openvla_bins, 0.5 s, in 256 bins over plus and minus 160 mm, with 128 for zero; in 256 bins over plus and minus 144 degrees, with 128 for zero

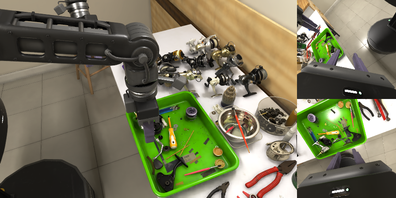R -2 84 572, 7 69 72, 20 70 -69, 44. L -189 -128 732, 24 95 19, -74 5 67, 50. Camera 660, -8 -69 -72

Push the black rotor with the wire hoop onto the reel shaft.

173 150 199 128 130 130 45 120 158 135 101 113 126 92
